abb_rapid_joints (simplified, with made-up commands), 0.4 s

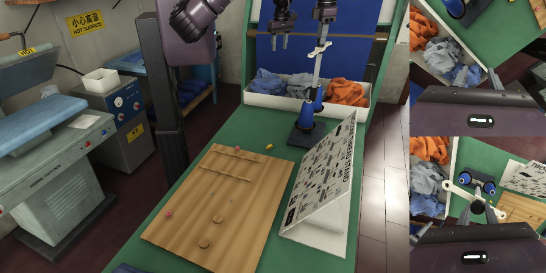R joints 126 0 -123 71 -72 44 -21, 548 -5 447, 0 0 -100, -3 -100 0, 32. L joints 130 43 -127 119 -70 21 -90, 427 197 367, 0 0 -100, -94 -34 0, 46. Torso joints 911. Base. Camera 199 -1074 756, -11 82 -57, 99 7 -9
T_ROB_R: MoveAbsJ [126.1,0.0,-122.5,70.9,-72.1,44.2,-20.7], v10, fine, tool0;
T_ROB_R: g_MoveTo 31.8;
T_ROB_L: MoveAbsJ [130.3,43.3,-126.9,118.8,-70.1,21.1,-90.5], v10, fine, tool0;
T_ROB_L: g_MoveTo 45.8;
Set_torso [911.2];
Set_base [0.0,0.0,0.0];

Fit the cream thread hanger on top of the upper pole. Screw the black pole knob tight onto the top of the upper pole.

T_ROB_R: MoveAbsJ [126.0,-0.4,-122.3,70.2,-72.5,44.2,31.3], v10, fine, tool0;
T_ROB_R: g_MoveTo 0.4;
T_ROB_L: MoveAbsJ [130.4,43.3,-126.8,118.8,-70.2,21.2,-90.5], v10, fine, tool0;
Set_torso [910.2];
Set_base [0.0,-0.1,0.0];
